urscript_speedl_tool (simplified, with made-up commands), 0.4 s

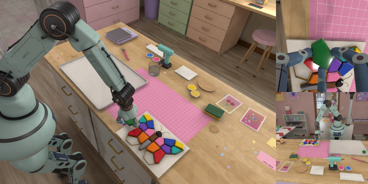R -20 830 606, 10 98 15, 95 -14 27, 42, tips 0 -29 146, 26 14 147, -24 14 146. Base. Camera 891, 2 71 70, 100 -2 0

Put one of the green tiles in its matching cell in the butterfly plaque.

speedl(in_tool([-0.196, -0.021, -0.007, -0.07, 0.04, 0.08]), a=5)
rq_move(206)
set_thumb([0.000, 0.000, 0.000])
set_index([0.000, 0.000, 0.000])
set_middle([0.000, 0.000, 0.000])
set_base([0.000, 0.000, 0.000])
